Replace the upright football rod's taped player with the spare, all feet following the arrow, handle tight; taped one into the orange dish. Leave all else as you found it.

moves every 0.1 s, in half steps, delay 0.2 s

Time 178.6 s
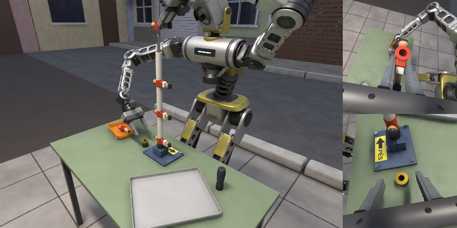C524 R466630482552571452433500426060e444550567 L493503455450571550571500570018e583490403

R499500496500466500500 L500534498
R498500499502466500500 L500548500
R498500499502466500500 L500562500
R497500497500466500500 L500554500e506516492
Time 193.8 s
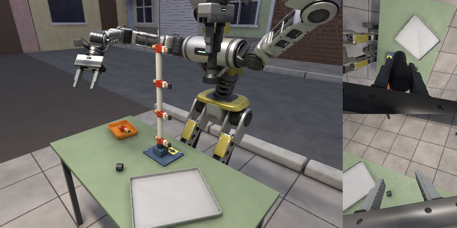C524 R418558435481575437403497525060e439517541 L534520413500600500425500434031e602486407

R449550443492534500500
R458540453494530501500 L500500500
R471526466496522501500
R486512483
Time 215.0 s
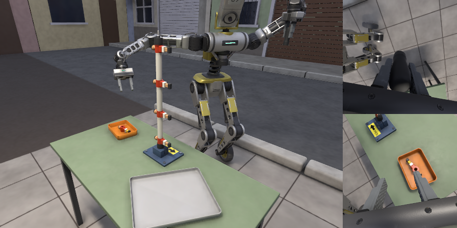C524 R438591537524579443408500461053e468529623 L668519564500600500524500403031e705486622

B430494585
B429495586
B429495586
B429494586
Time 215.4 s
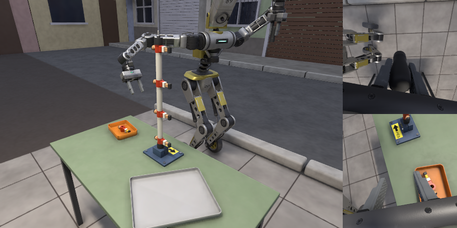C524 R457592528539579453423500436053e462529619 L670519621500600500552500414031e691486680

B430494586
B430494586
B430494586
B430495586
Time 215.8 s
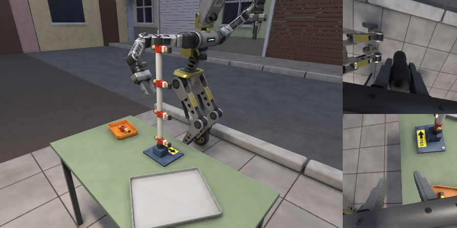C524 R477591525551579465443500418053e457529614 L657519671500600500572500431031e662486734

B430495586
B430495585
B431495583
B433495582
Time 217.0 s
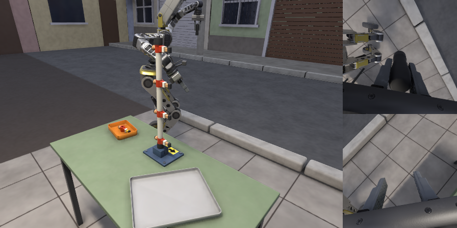C524 R527591545561579509515500401053e452529596 L558519774500600500600500500031e517486824

B446497567
B448497564
R500500500 B449497562
B451497559
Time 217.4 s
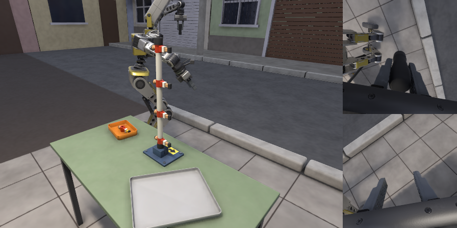C524 R536591555558579520533500406053e453529591 L524519786500600500598500518031e468486827

B454498556
L502500500 B456498553
B459498551
B461498548
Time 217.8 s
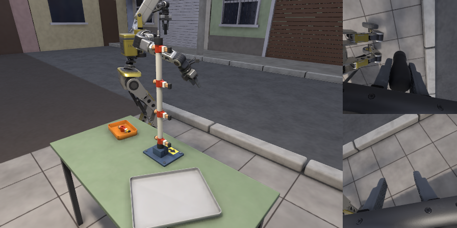C524 R544591568553579532552500414053e455529586 L484519792500600500593500538031e426486821

L502500500 B464499544
R500500498 B466499541
B469499538
B472499535
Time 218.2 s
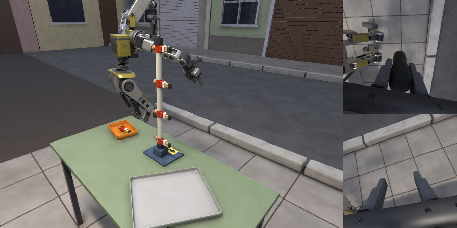C524 R547591577548579539563500423053e457529583 L457519790500600500586500551031e394486811

L502500500 B475499531
R500500500 B477499527
B480500524
B483500521
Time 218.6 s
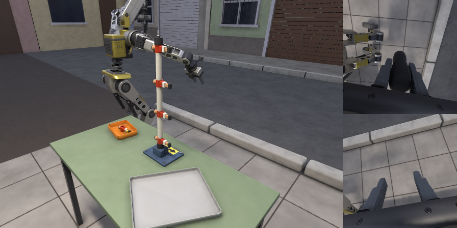C524 R549591585543579544571500430053e459529581 L437519787500600500580500559031e372486801

B486500517
R500500498 L502500500 B489500513
B492500509
B495500506
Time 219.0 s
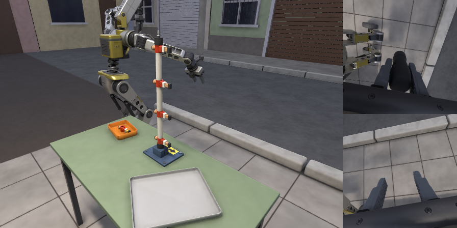C524 R550591589541579546575500434053e460529580 L426519784500600500577500564031e359486793

hold
hold
hold
R498524509496508501500
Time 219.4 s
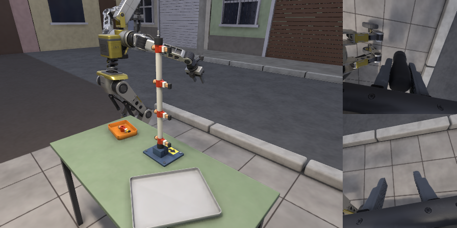C524 R550591590540579547576500435053e460529579 L423519783500600500576500565031e355486791

R498550517493516504500
R496576526489524507500
R495594532487530507500
R494602534485534508500
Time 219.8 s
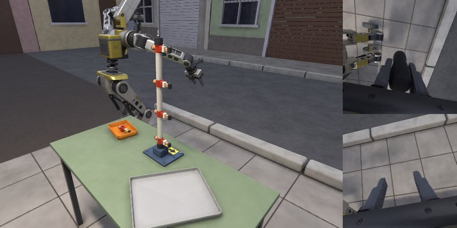C524 R550599592542581540570499429053e460528579 L423519784500600500576500565031e355486791

R494596532485532506500
R494568524491522504500
R495536514496512501500e534494514
R499520506496508501500e523496511
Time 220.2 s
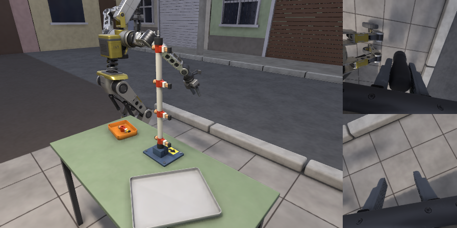C524 R548620600545587522553494415053e469523582 L423519784500600500576500565031e355486791

R499518506496508501500
R499518506496508501500
R499518506496506501500
R499520506499506502500
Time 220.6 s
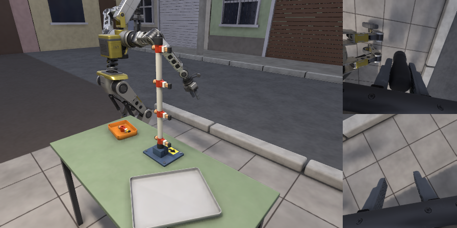C524 R548625601546587516546492412053e476522586 L423519784500600500576500565031e355486791

R501518506498506500500
R501516506496506501500
R496522509497506503500
R496522509499506502500
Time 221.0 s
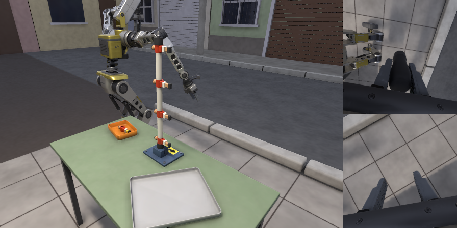C524 R548629602546588512542491410053e483520590 L423519783500600500576500565031e355486791

R497522505498508500500
R497524505496508501500
R495524505495508503500
R496522507497508503500
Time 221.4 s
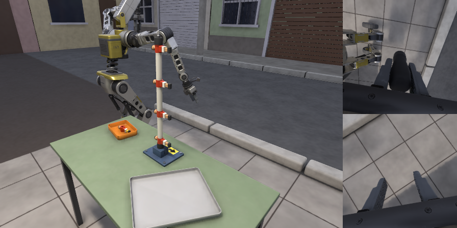C524 R547634605545589508537490408053e492519597 L423519783500600500576500565031e355486791

R496522507496506501500
R498522507496506501500
R498522507496506501500
R498522507498508500500
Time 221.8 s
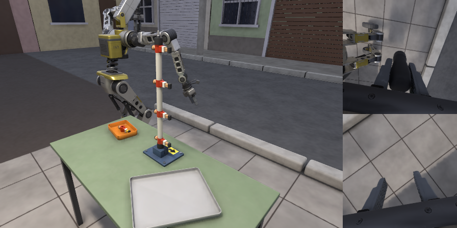C524 R547639606544590503533487406053e498521602 L423519784500600500576500565031e355486791

R498526509497508503500e507524504
R498532511497510503500e504532499
R497536513495512503500e496540491
R497536515494512501500e475552475
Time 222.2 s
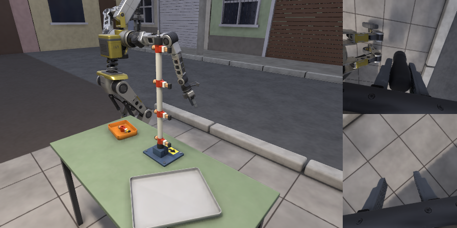C524 R546644608543590498527485405053e500525604 L423519784500600500576500565031e355486791

R498534511494512501500e459562461
R496534507494512501500e442580455
R491550513493516504500e432610465
R493564520491520506500e436630493
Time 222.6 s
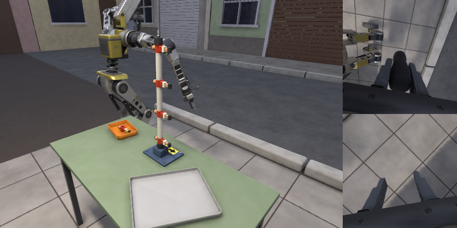C524 R546652611541591491518482403053e496537599 L423519783500600500576500565031e355486791

R496572534491522506500e455628525
R489584531489526507500e473624556
R490590535487530505500
R490576533489526505500
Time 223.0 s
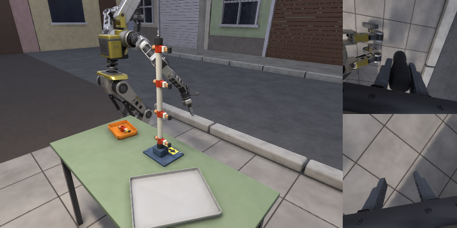C524 R544667615534591478503476403053e483563597 L423519783500600500576500565031e355486791

R494554524492516502500
R497526511496508501500
R499508502
hold
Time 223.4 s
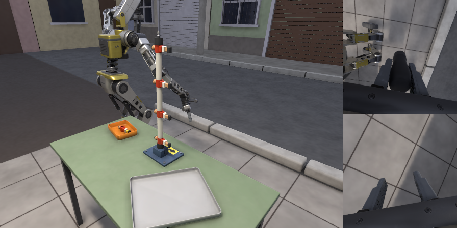C524 R542682621527590467488469406053e481582613 L423519784500600500576500565031e355486791

hold
hold
R500504500e500506500 L500504500e500506500
R500514500e500516500 L500514500e500514500
R500524500e500526500 L500524500e500524500
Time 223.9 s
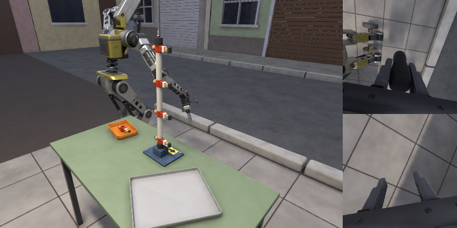C524 R542682621526590466487469406053e481583615 L423519784500600500576500565031e355486791

R502530500e500532500 L500530500e500532500
R500538500e500538502 L500538500e500538500
R500548500e500544508 L500548500e499542502
R500548500e500544508 L500548500e499542502
